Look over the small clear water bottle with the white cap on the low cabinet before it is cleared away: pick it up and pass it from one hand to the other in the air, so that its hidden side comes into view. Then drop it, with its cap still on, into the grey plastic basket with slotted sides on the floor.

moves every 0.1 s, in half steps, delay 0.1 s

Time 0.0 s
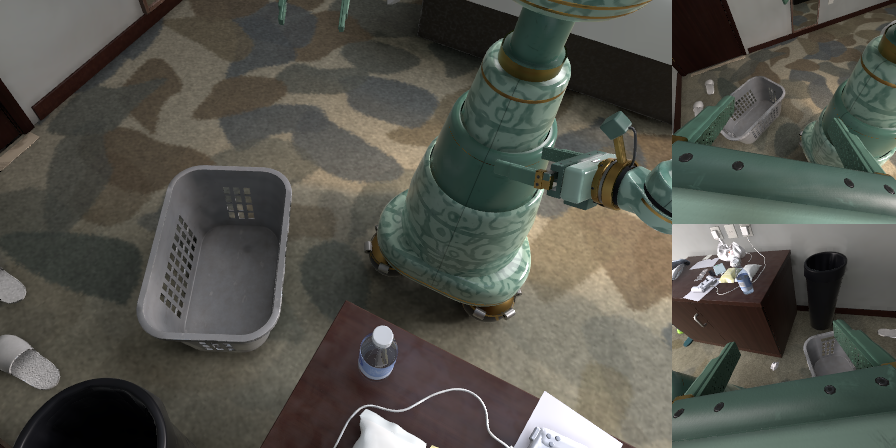C558 R486662470489543410401497511110e490567528 L572655378442548566581530549110e653603389

hold
R500502500 L500502500
R500508500e499508498 L500508500e503506493
R500516500e496518498 L500516500e510514489
R500526500e496526498 L500526500e510522489
R500534500e498534497 L502534499e508530490
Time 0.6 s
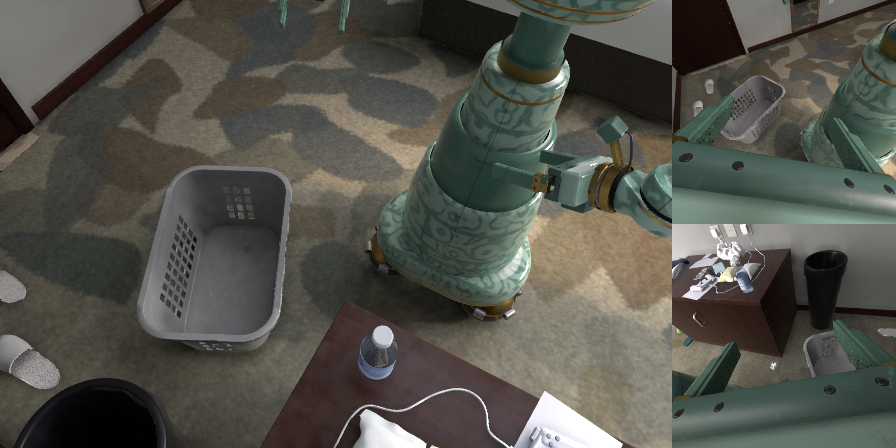C558 R486665470489543410401497511110e490569527 L572657378442548566581531549110e653604388

R501540502e501540497 L500540500e506536491
R501546502e502546496 L501546502e502538492
R500550500e504548495 L500550500e500538493
R500542500e500542496 L500544500e503538493
R500540500e498538497 L502540499e505538492
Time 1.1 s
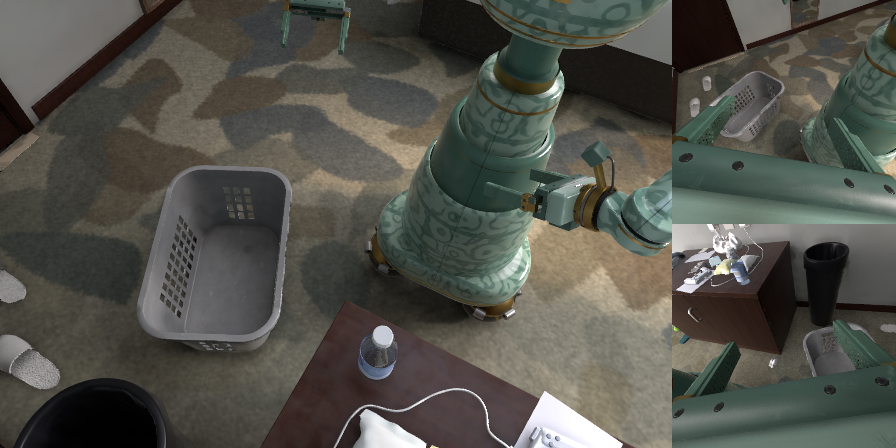C558 R486679470489543410401497511110e490583526 L572671378442548566581531549110e655616385

R500540500e498540497 L502540499e505538492
R500538500e496538498 L501538502e506540494
R500540500e496538498 L501538502e506540494
R501542502e498540497 L500542500e503540493
R501538502e497538495 L500540500e503540493
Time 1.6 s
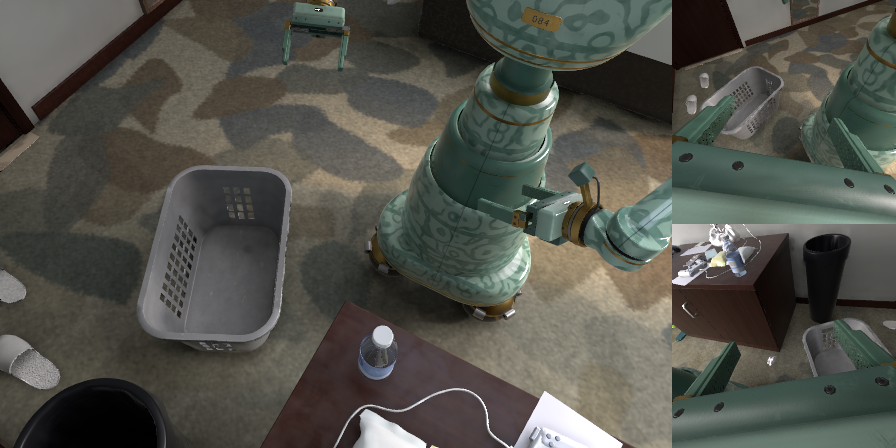C558 R486690470489543410401497511110e490595525 L572683378442548566581531549110e656627383

R500540500e497538495 L501540502502500499500e503540493
R500540500e498538497 L500538500e503540493
R500540500e498540497 L500540500e503540493
R500540500e497538495 L500540500e506540494
R500542500e497540495 L500542500e505540492
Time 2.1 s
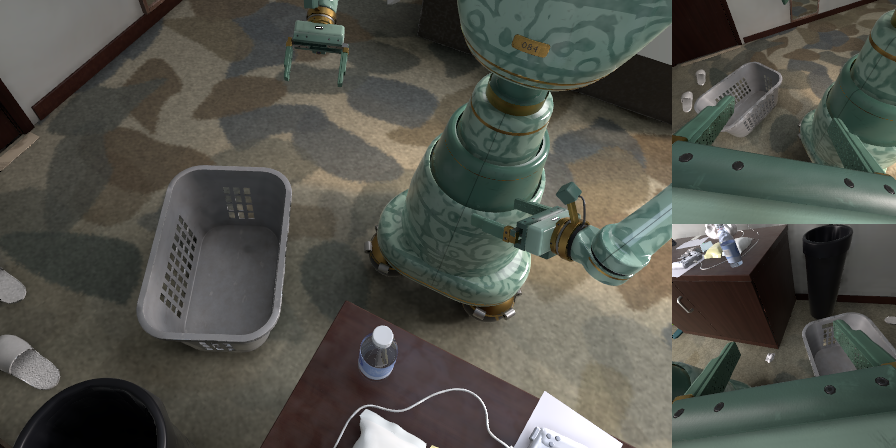C558 R486702470489543410401497511110e489606523 L572694378442548566582530550110e657638382

R502542499502500499500e498540494 L500542500e505540492
R502538499e497536495 L500538500e506540494
R500536500e497538495 L500538500e507540493
R498542501e498542494 L501542502e506540491
R501544502e497544492 L503542501e506540491
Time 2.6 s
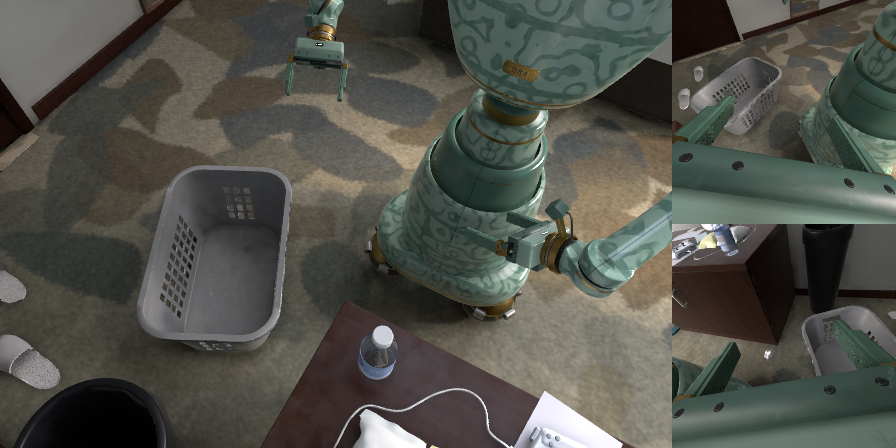C558 R486713470489543411401497511110e488617522 L572706378442548566582530549110e658650379

R503540501e497542492 L502540499e505538492
R500536500e498538494 L500536500e505538492
R500538500e498540494 L500538500e506538491
R500538500e497540492 L500538500e507538489
R500538500e497542492 L500538500e507538489
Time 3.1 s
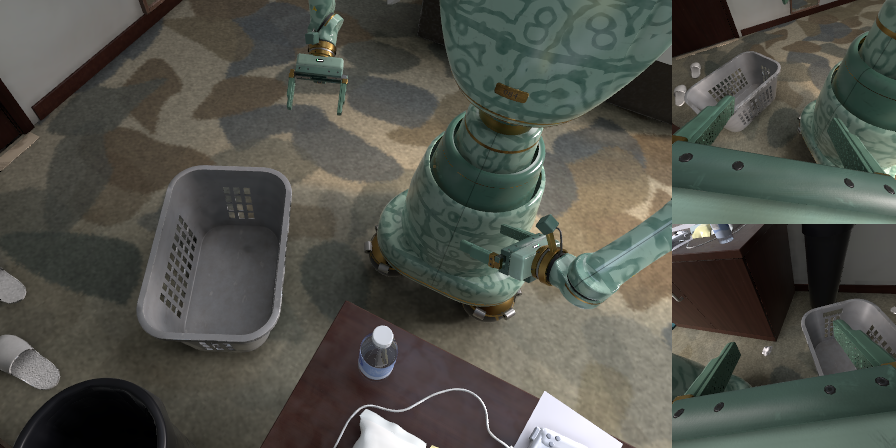C558 R486724470489543411401497511110e488628520 L572717378442548566582530549110e660660377

R500534500498500501500e496538493 L500534500e507536489
R500530500e493534493 L500530500e510536486
R500522500e492522495 L500520500e510526486
R501512497e495514496 L500512500e505512490
Le501500494
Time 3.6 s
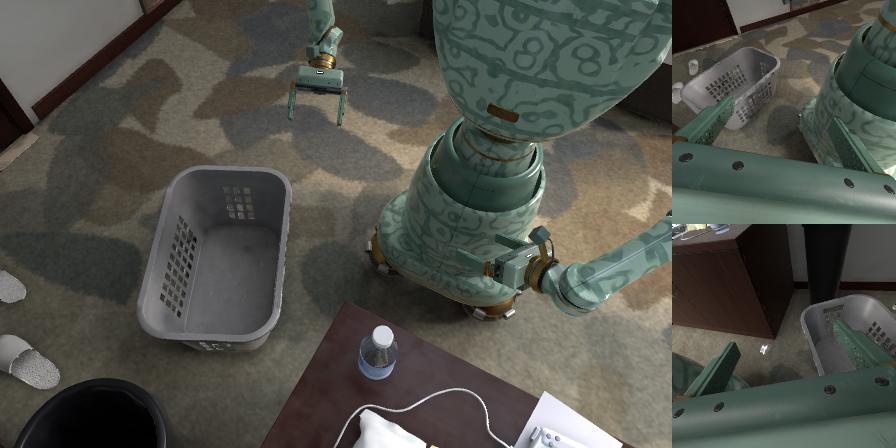C558 R486731470489543410401497511110e486636518 L572723378442548566582530549110e662668373

L500500500
hold
hold
R502492480 L493490493497492502500
R507484458 L483480485493484504500
R509476440500498500500 L476474480493476504500
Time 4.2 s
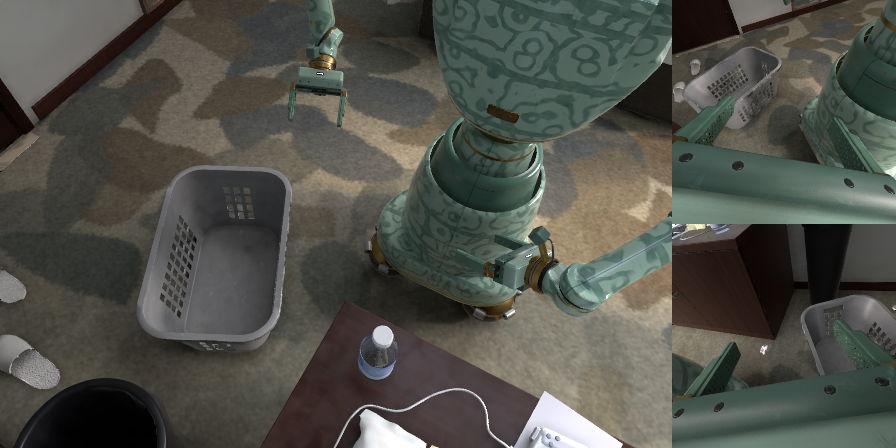C558 R486730466489543410401497511110e484634518 L571722377439548563579532552110e664667374

R509472428 L468468480493470504500
R511468420497496499500 L464464480495468503500
R512466417497494499500 L463464479498466501500
R512466414497494499500 L462464474502464499500
R512464414497494499500 L462466470503464498500
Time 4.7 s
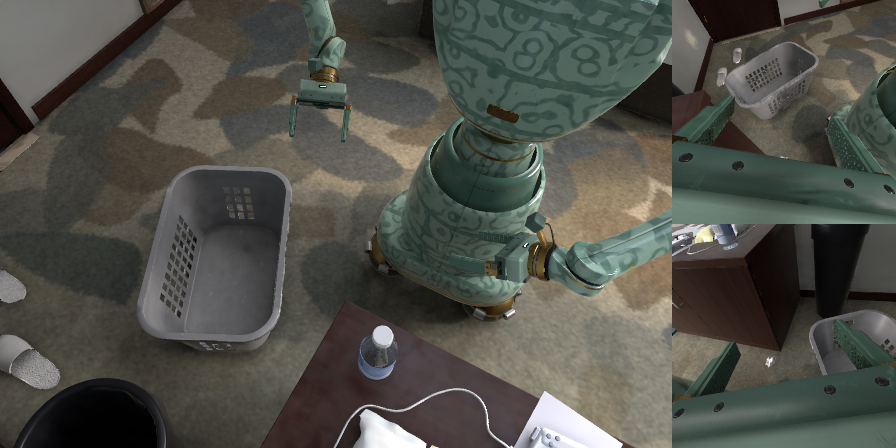C558 R489722445491542409400497508110e478631514 L561713371423549540560536572110e668667377

R511464413497494499500 L462466462505466497500
R510466415497492499500 L465470456506466498500
R510464415496492500500 L466474450509466499500
R512462414496492498500 L468476445511466498500
R512464414496490498500 L468480435511466498500e471512502
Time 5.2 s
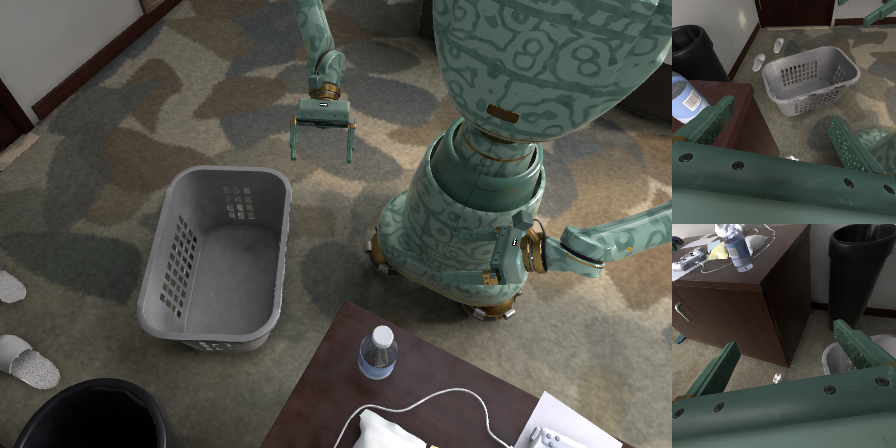C558 R492712421497539408400498502110e476633509 L551704359414549516534529590110e664669377

R510464415497490499500 L471484431512468500500e463512502
R510464415497490499500 L471486428513468499500e461510498
R513462416497488499500 L472490425514468500500
R512462414496486498500 L472494425514468500500
R510464415496486498500 L473498432515468502500
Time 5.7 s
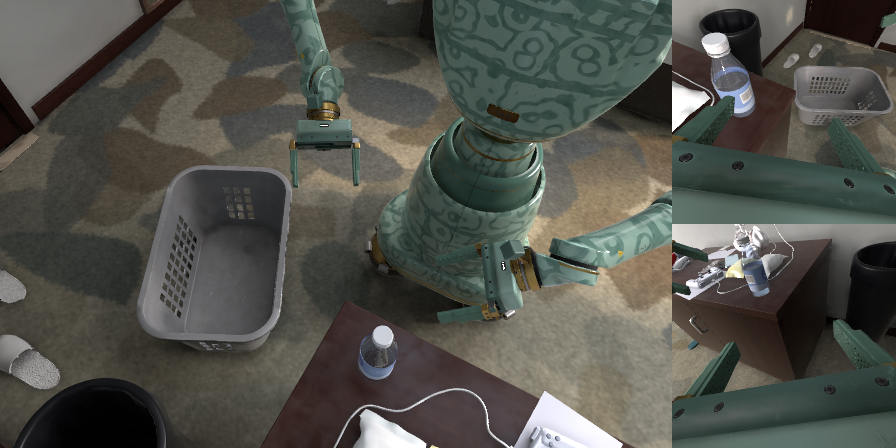C558 R495702396508536407400499491110e475640502 L543700339413548496504516599110e653671376

R509466421497488499500 L473500442515470502500
R511466427497488499500 L474504451515472502500
R509474440499488498500 L478508464513476501500
R507480451500490500500 L483510480510482501500
R503488475 L491506494506490501500
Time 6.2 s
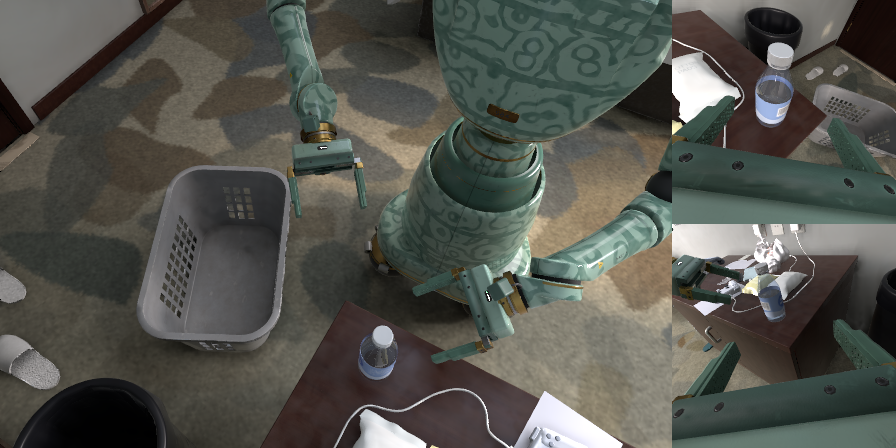C558 R498694376519533408402500480110e471643489 L535701325415548481479502598110e642673377

L497502499
hold
hold
L484512493
L464524485
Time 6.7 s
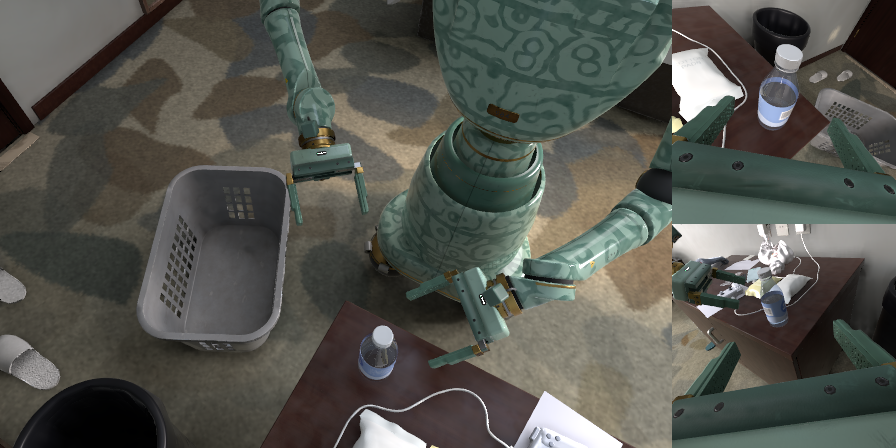C558 R498693374520533408402499479110e470643487 L534702324415548479476500597110e639674378

L449532480
L444538479
L447534479499498498500
L453528485
L461524487
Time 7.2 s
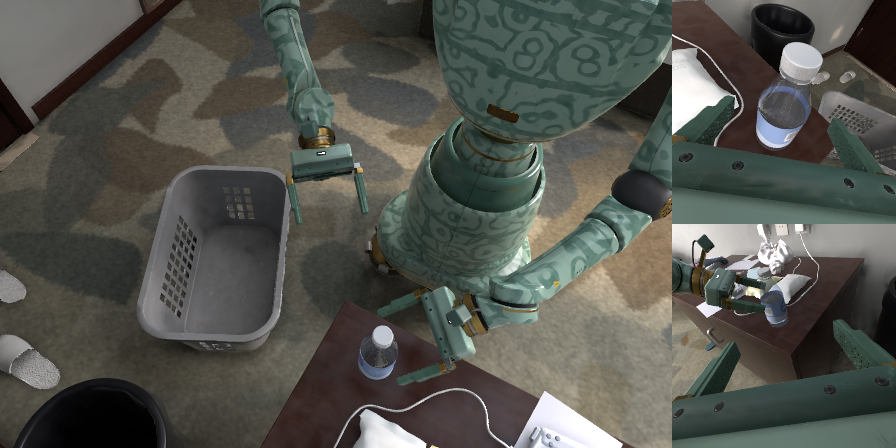C558 R498693374520533408402499479110e470643487 L520711319415548479476500597110e623669372

L468520490500500500460
L480512494500500500460
L492504498499500498460
L500500500499500498460
L502500499500500500460
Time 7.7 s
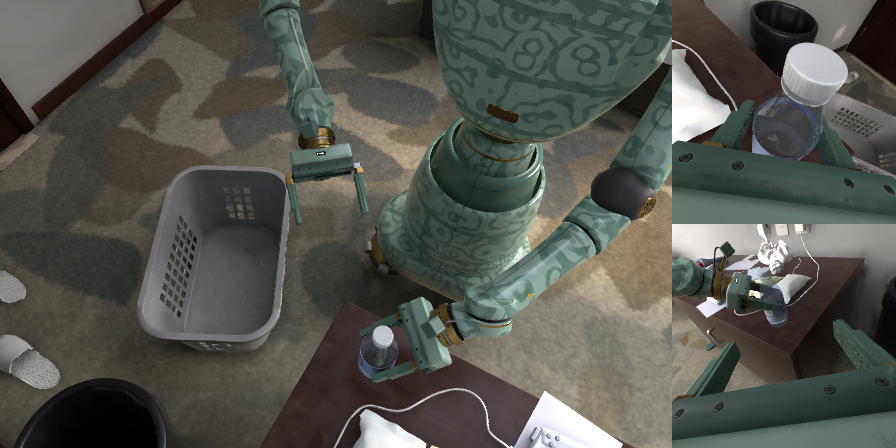C558 R498693374520533408402499479110e470643487 L514715318415549479477500597060e616666371

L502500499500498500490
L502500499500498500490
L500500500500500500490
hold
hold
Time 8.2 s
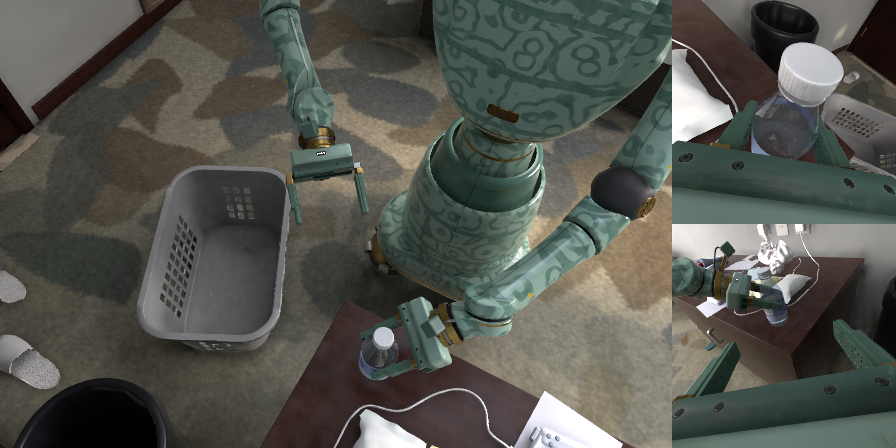C558 R498693374520533408402499479110e470643487 L514715318415549479476500597059e616666371

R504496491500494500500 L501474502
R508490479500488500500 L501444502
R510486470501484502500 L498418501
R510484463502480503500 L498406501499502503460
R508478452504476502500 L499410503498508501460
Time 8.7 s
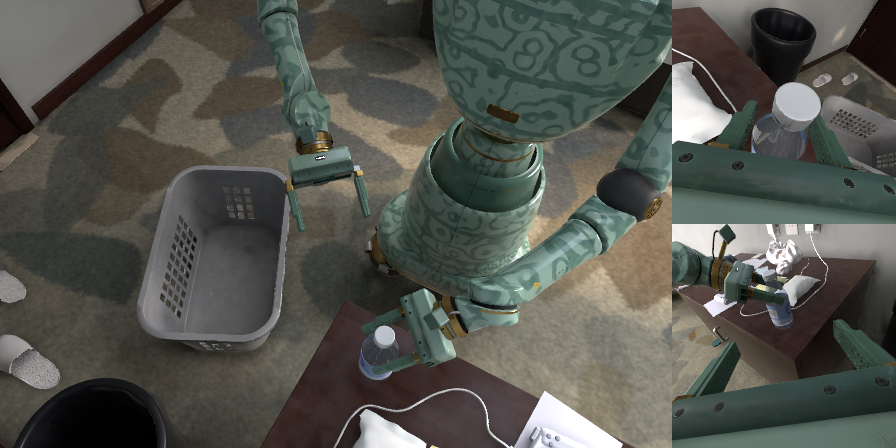C558 R499691369528534410405499469110e468643481 L514702318415549479476500597061e620667371

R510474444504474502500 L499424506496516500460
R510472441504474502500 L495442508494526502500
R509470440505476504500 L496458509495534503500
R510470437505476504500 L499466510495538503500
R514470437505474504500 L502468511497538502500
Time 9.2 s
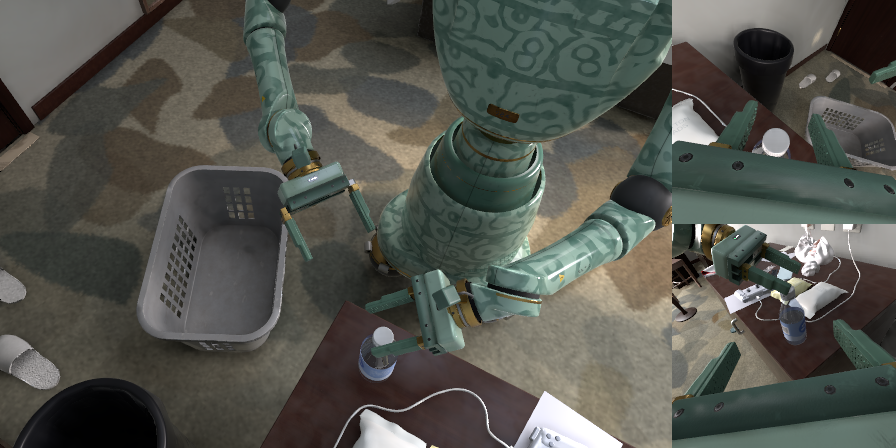C558 R502684353548538421415498447110e466643463 L513685319412547495497505600060e622662362

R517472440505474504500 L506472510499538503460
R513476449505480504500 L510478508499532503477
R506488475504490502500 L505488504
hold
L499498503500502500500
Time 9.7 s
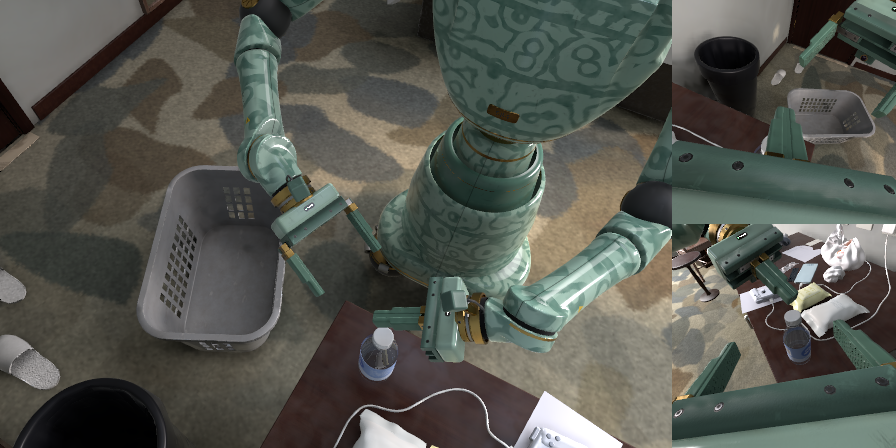C558 R505679340560542432426499433110e468641449 L514680321413546516521506597000e620657357

hold
hold
L518514498502492499540
L537530498503482498540
L551550499503476498540
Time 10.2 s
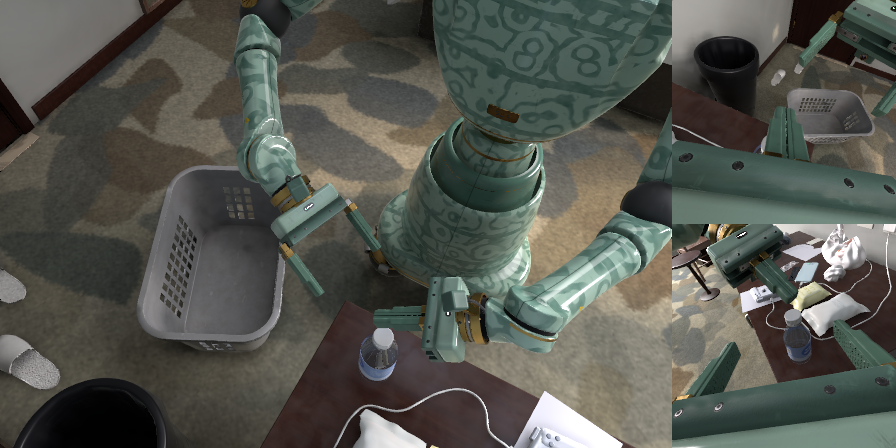C558 R505679340560542432425499433110e467641449 L517682321413547513518505598030e624660359

L559566500503472498540
L560574502503472498540
L554572504503472498529
L532560501504474500500
L508542497504480500500
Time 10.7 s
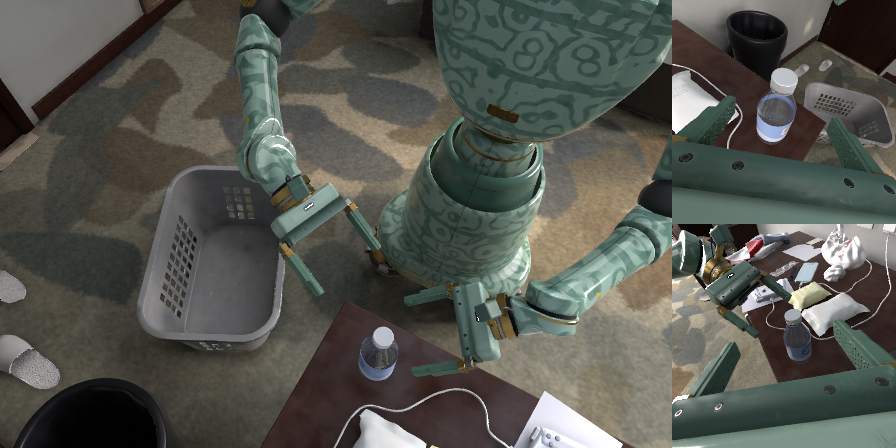C558 R505679341560542432425499433110e467641449 L532701321413548492492501600109e637670371

L499520498502488499500
L500506500500496500500
hold
hold
L477510498
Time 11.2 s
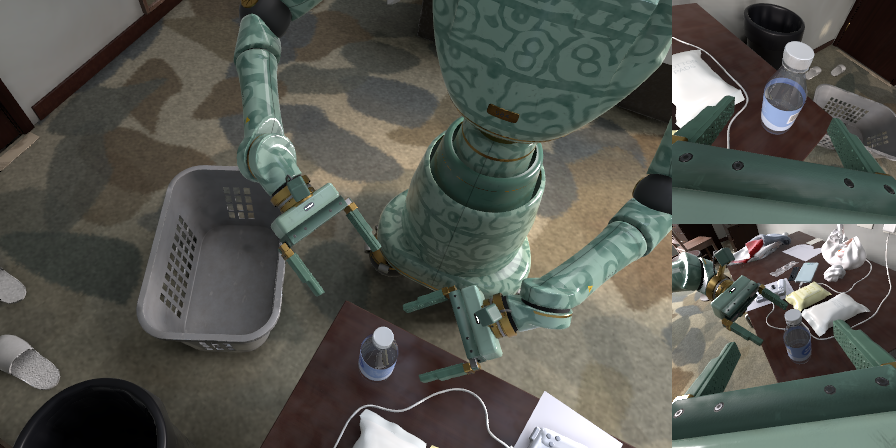C558 R505679340560542432425499433110e467641449 L532705320413548486485500599109e637671372

L451524493
L438532492
L440532491
L447528491
L457522492499498498460
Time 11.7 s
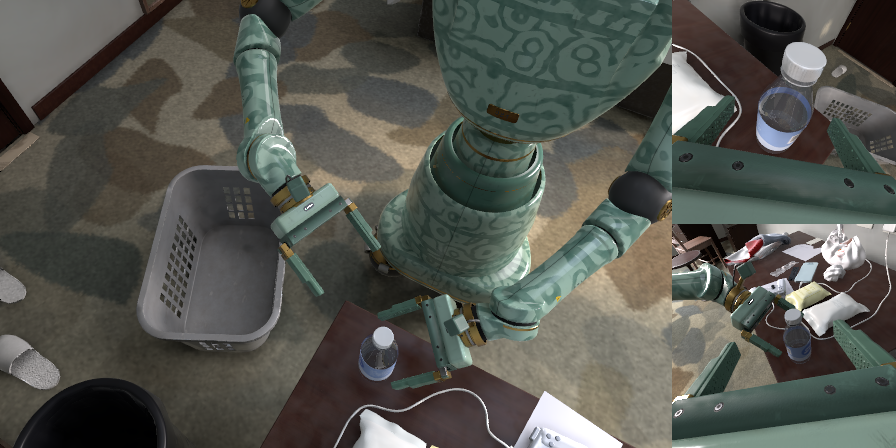C558 R505679340560542432425499433110e467641449 L518712319413548487485500599109e619667370

L475512494499498498460
L492504498500500500460
L498502501500500500460
L500500500499500498460
L500500500500500500460
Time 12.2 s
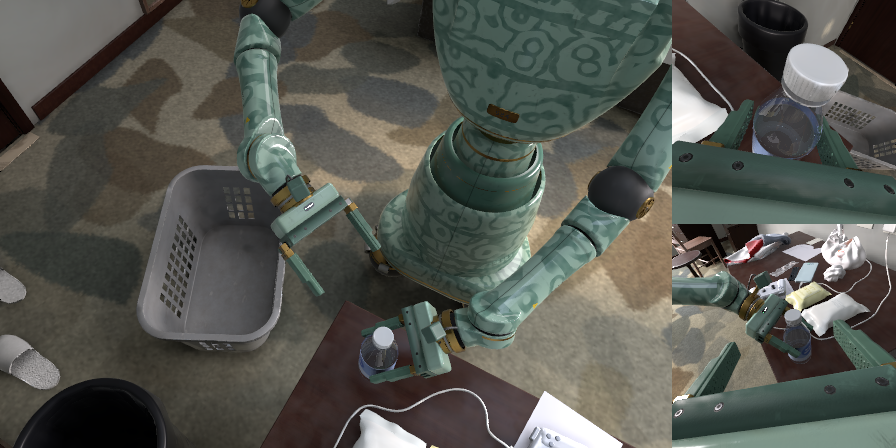C558 R505679341560542432425499433110e467641449 L513715318414549487485500599061e613664369

L500498500500500500490
L501500502500500500490
L501498502500500500490
hold
hold
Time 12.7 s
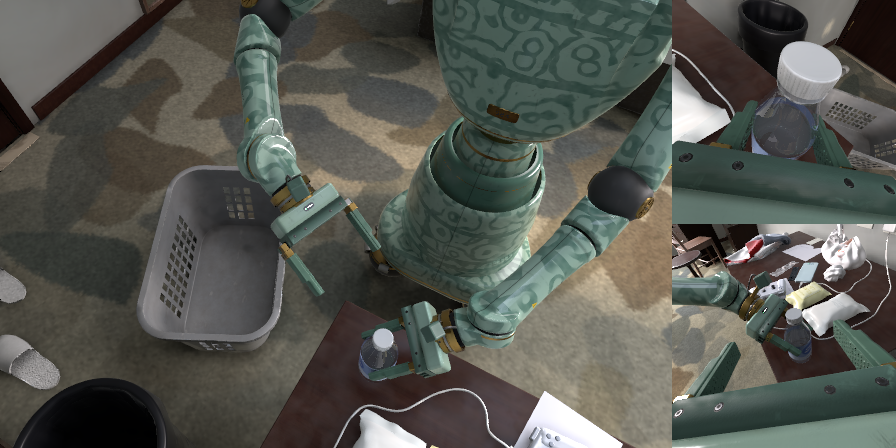C558 R505679340560542432425499433110e467641449 L514715318414549487485500599060e614665369

hold
hold
hold
hold
hold
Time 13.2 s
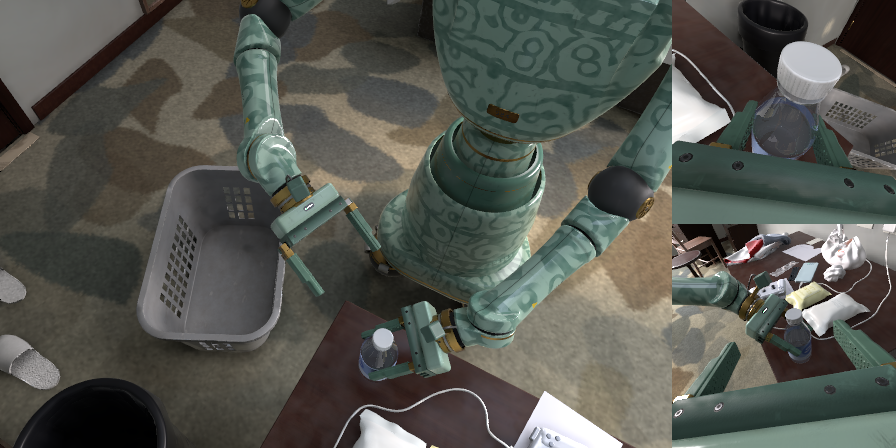C558 R505679340560542432425499433110e467641449 L514715318414549487485500599060e614665369

R503498498500498500500 L501474502
R504498495501496502500 L501446502
R506496494501494502500 L501426502
R506496491501494502500 L499416503
R506496491501494502500 L499410503499504503500
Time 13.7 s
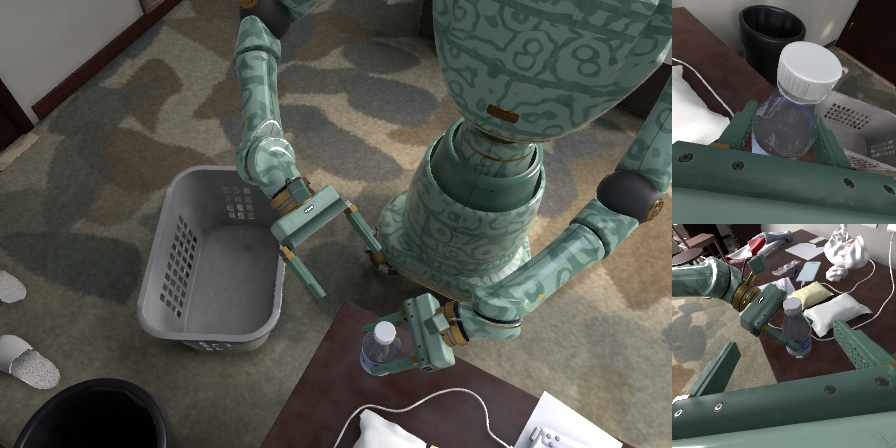C558 R506678339562543434428499431110e468641446 L514703318414549486485500599060e620666368

R505494490502492503500 L499414503499510503500
R504492488502492503500 L499432503497520502500
R504490488502492503500 L498450508495530503500
R506490487502490503500 L501462509495534503500
R508488486504490502500 L505464508498534504500
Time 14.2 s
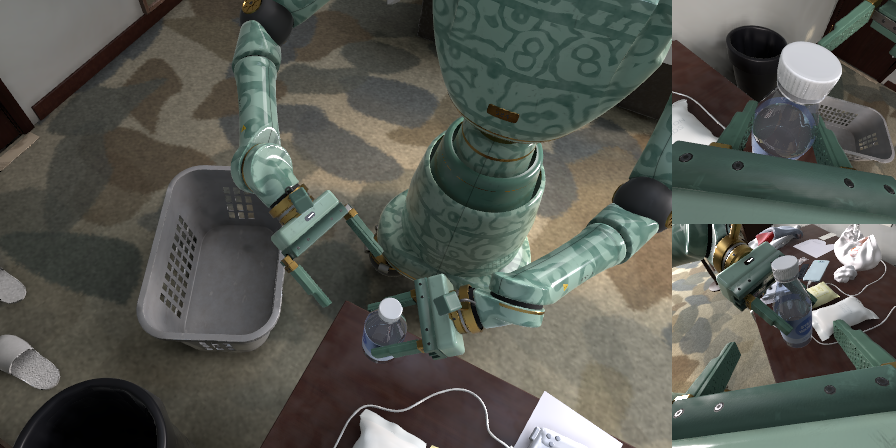C558 R507677336565546439433498426110e469639441 L514686319412548498498502600060e621662362

R508490486504492502500 L510466508498536504500
R509490487501492502500 L514470508498536504500
R511494488501492502500 L520474506499534503500
R514498489504492502500 L525476506503534501500
R515502490504494502500 L525478503503534501500
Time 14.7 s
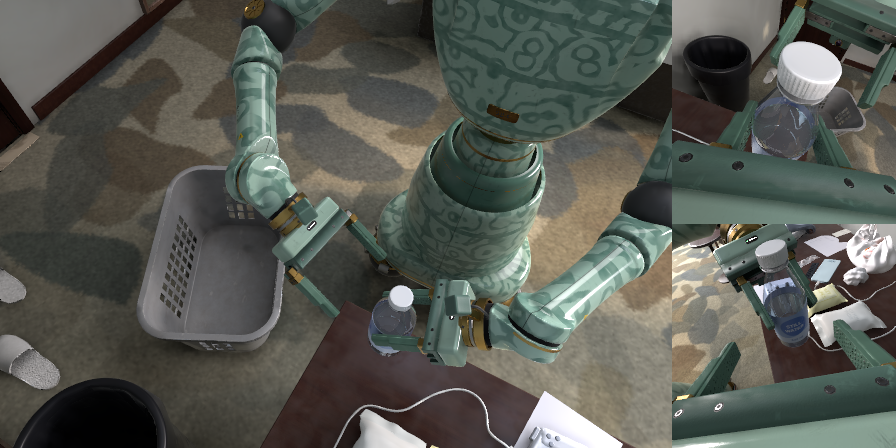C558 R509675332570548447440499420110e471636432 L517678322416546528533504594060e618653353

R515504490501496502500 L524480501503532501500
R512506493501496502500 L521484503504526500500
R510506494 L514488503504520500500
R508502497500498500500 L507492503503512501500
hold
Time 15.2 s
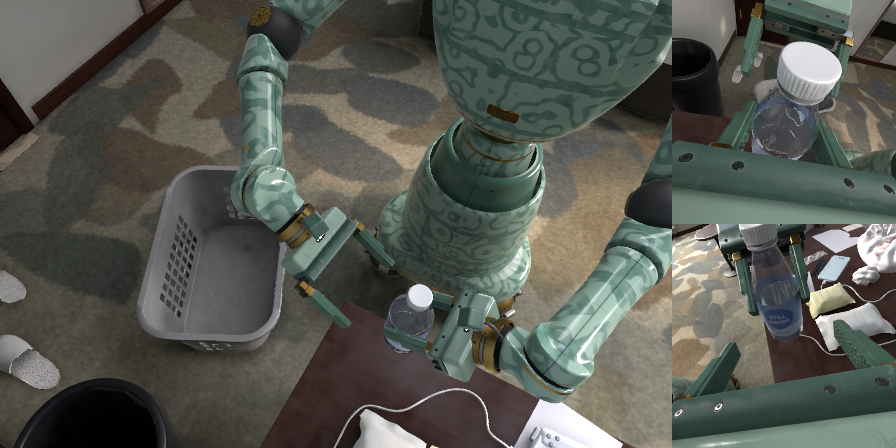C558 R513676329571550451443500418110e474636428 L523675322425546548554500584060e613645349

hold
hold
hold
hold
L503498501
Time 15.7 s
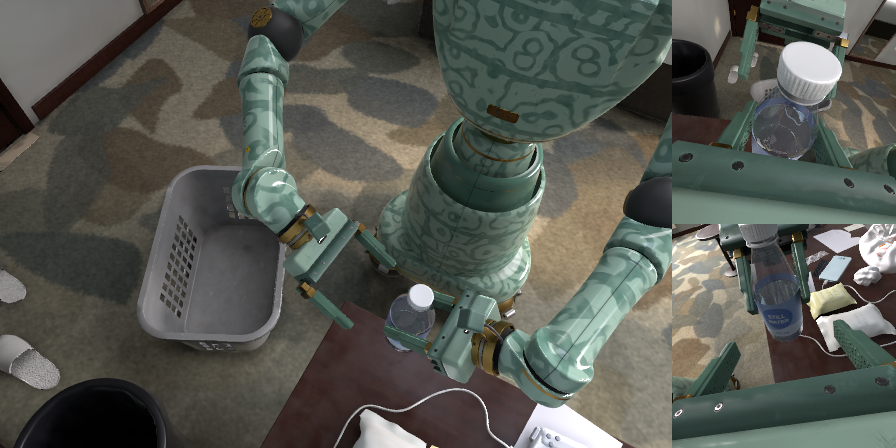C558 R513676329571550451443500418110e474636428 L523675322426545550556500583060e612644348

hold
R501498502
hold
hold
R515510490
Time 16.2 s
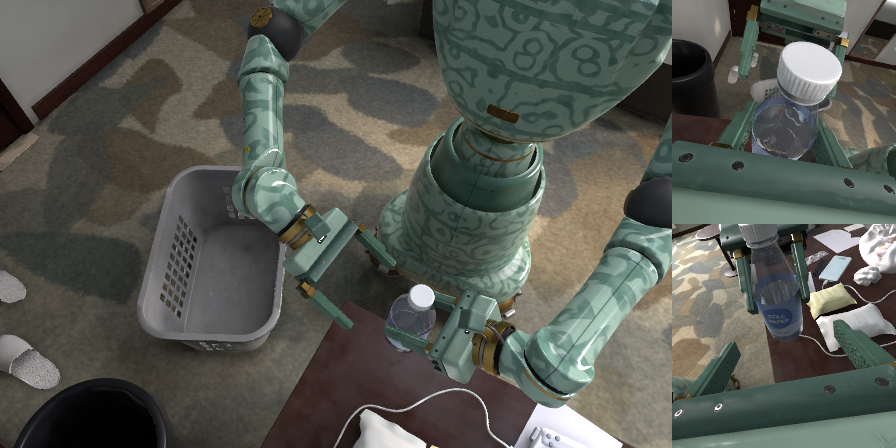C558 R513676329571550451443500418110e474636428 L523675322426545550556500583060e613644348

R530524481
R544532472
R549536469
R546534471
R541528474
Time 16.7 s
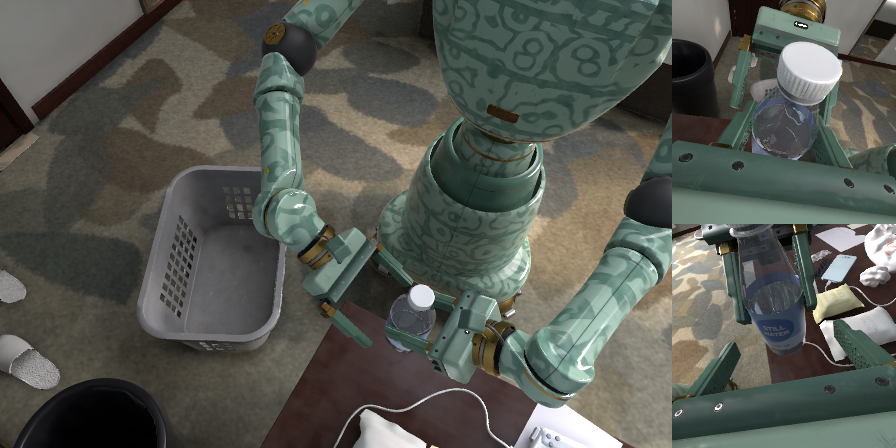C558 R523684323572550451444500417110e483640419 L523675322426545550556500583060e613644348

R533522477
R529518482500502500460
R517510489500502500460
R508504497501500502460
R500500500501500502460
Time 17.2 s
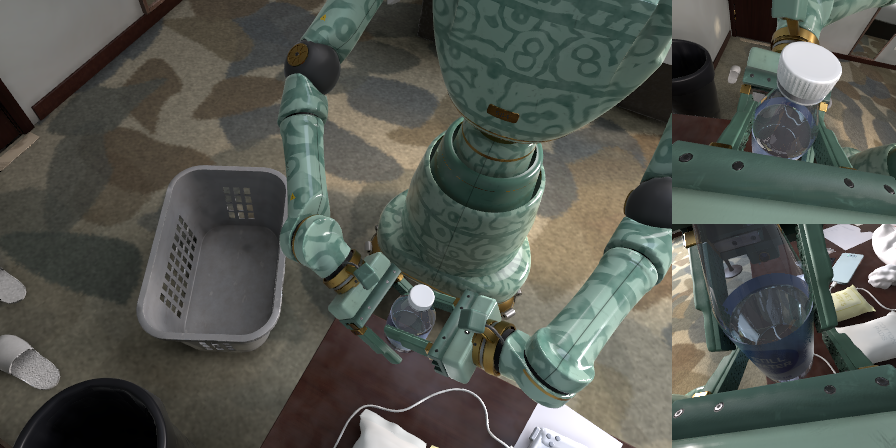C558 R530689318571550451443500418070e490642414 L523675322426545550556500583060e613644348

R500498500500500500460
R500498500500500500490 L501498502500500500490
R498496501500500500490 L501498502500500500490
R498498501500502500490 L501498502500500500490
hold
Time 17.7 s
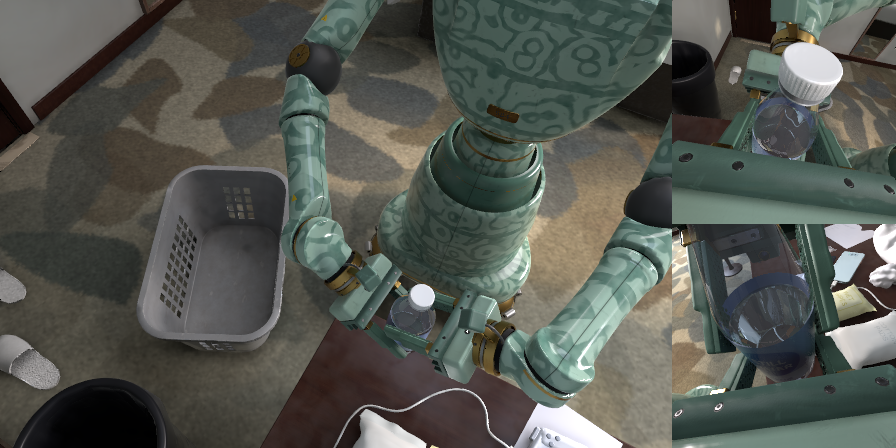C558 R530689318571550451443501418059e490642414 L523674322426545549556500583059e613644348

hold
hold
L503498501502500499540
L504496500502500499540
L506496498499498498540
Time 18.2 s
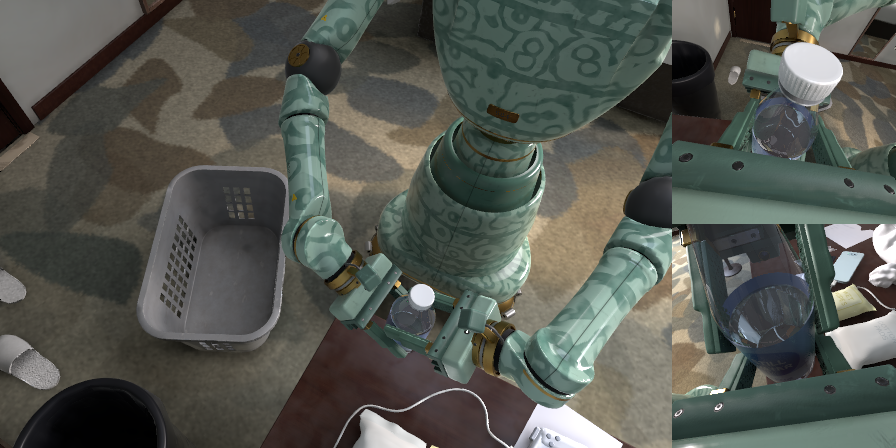C558 R530690318571551451443501418059e490642414 L523674322426545550556500583079e613644348

R499496506 L508496497499500498516
R484498520 L516490492500500500500
R462500538499502498500 L526480486
R445502551499514498500 L541468479
R433504559499528498500 L552456474
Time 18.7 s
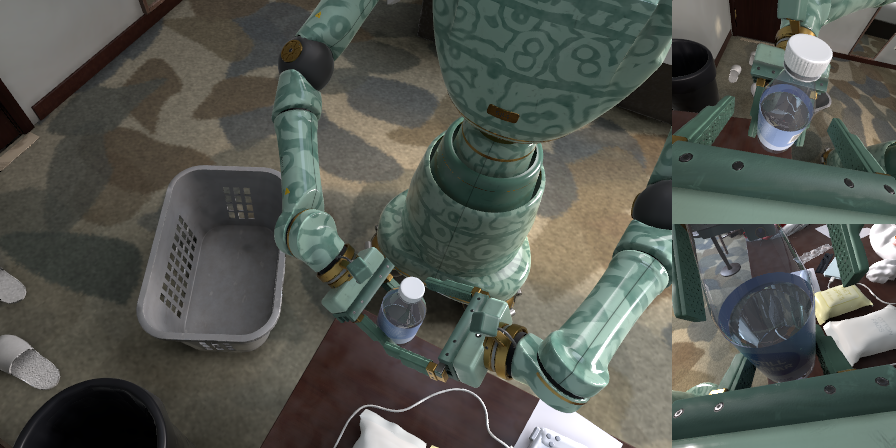C558 R524690323570550449441501420060e482643424 L528671319426546549555500583110e618644346

R426510566498534497500 L560446472497504499500
R420514567498536497500 L562440470493506497500
R418518568501536497500 L560438472492506495500
R420520567501536497500 L558436473494504494500
R421524569499536498500 L555436470498504494500
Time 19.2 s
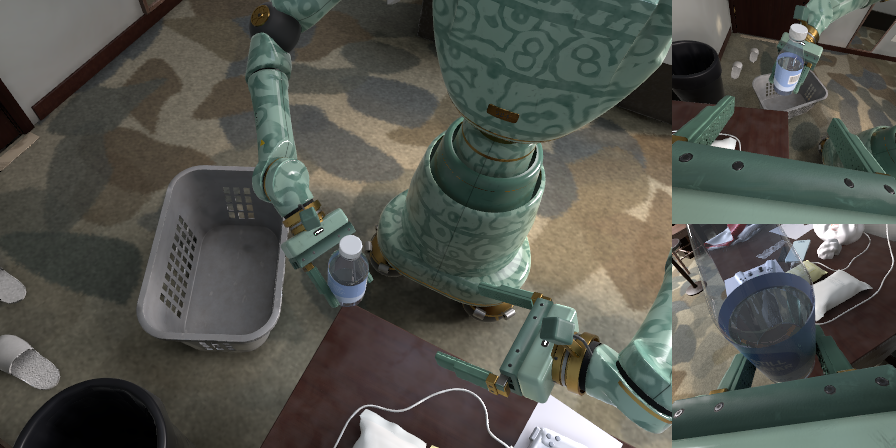C558 R502694341550549428417502444060e469645452 L544656311429550549558502582110e629637339

R421524569499536498500 L548440472498504494500
R421526569499536498500 L540452477500502496500
R422528568500536500500 L532464482502500496500
R425530569500536500500 L518480491
R426530570500538500500
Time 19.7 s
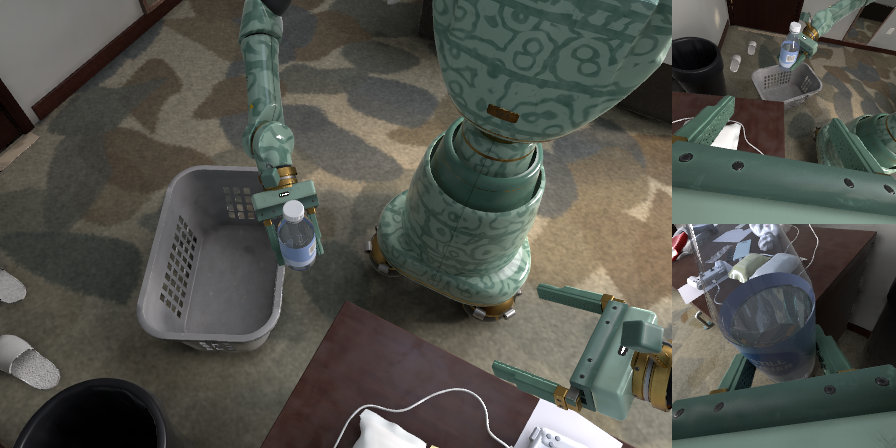C558 R480702361522548415403502476060e466642474 L555643304432553550559500581110e633629335

R426532570500538500500 L500498500
R429534571502536499500
R431534570502536499500
R431534570500538500500
R435536569500538500500
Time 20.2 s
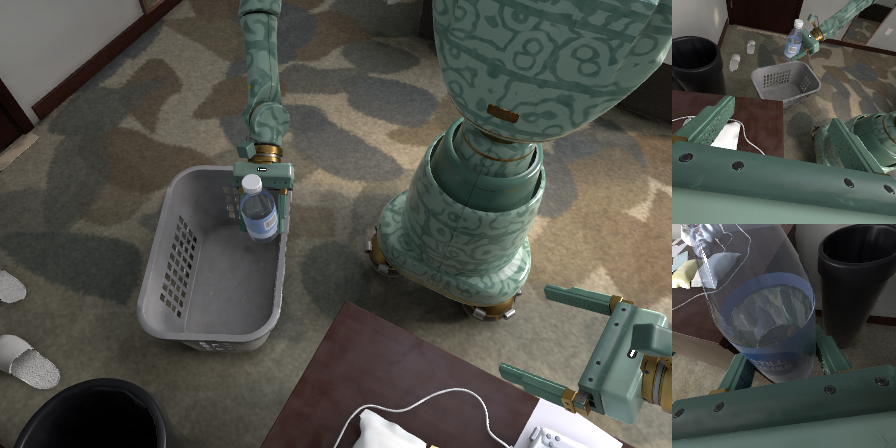C558 R460711380492549413401503512060e466638485 L555643304432553550559500581110e633628335

R439536569503536501500
R439536569503538501500
R443536567502538499500
R447538566502538499500
R449536565503538501500
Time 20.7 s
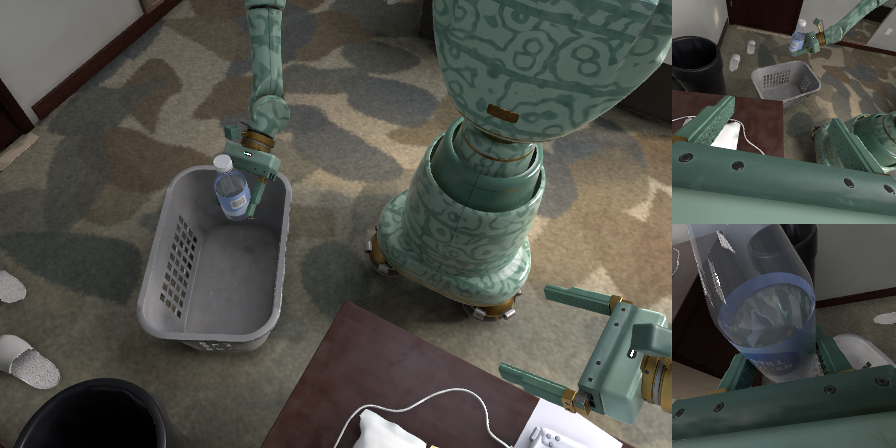C558 R443721400462550422411504546060e469640491 L555643304432553550559500581110e633628335

R453536565504536500500
R455538564503538498500
R457538560503538498500
R459540559503538498500
R461538558503538498500
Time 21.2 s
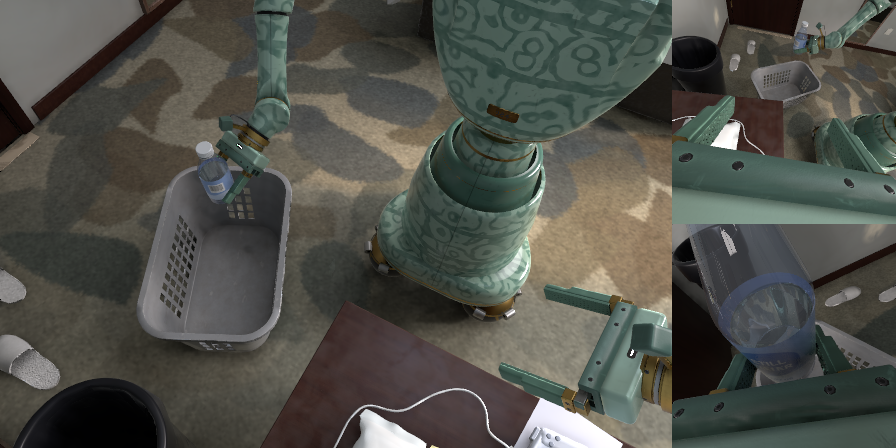C558 R430731417438553442433503574060e474645492 L555643304432553550559500581110e633628335

R467538556503536498500
R469540552504536495500
R472540549504538495500
R472538546502538496500
R476540544502538496500
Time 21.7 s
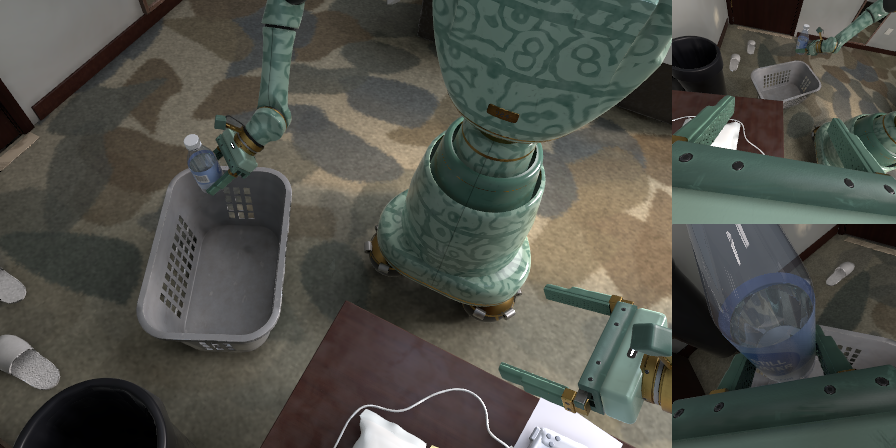C558 R421742432424556468463502593060e479653489 L555643304432553550559500581110e633628335

R479540542504538495500
R481540538504536495500
R484540531501536494500
R487538527500534493500
R491534520501528494500
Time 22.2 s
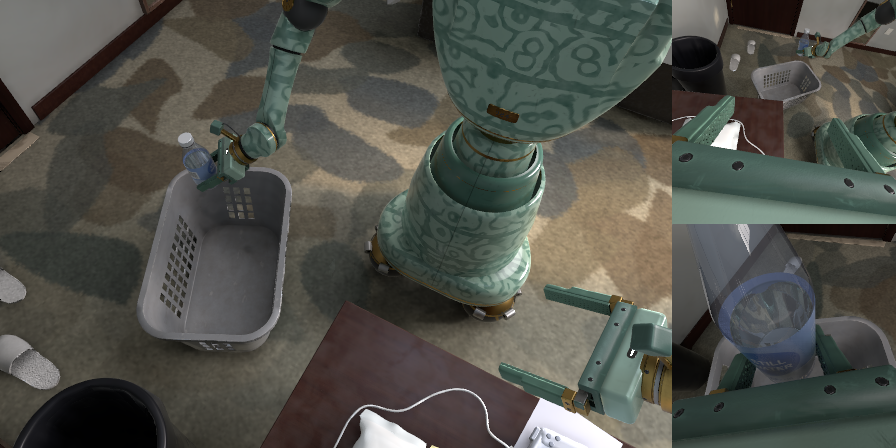C558 R415754443420560497497501600060e485662478 L555643304432553550559500581110e633628335

R494526513501522494500
R499514506501514497500
hold
hold
hold
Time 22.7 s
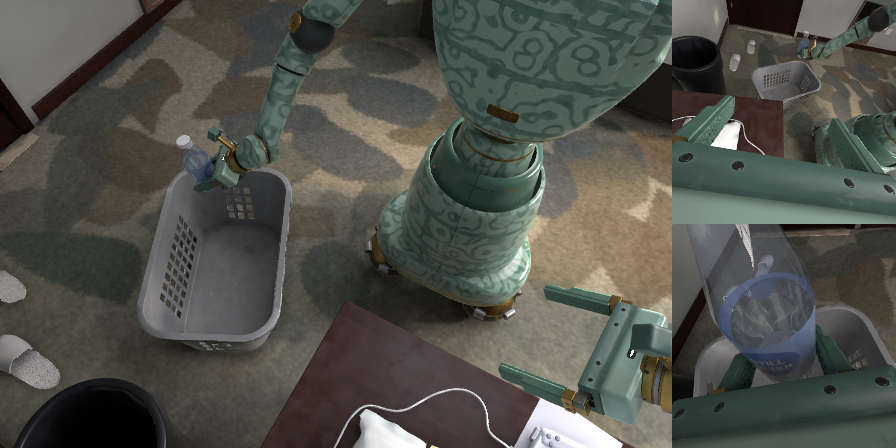C558 R414758446422562508511500599060e487665471 L555643304432553550559500581110e633628335

hold
hold
R502498499
hold
R502498499
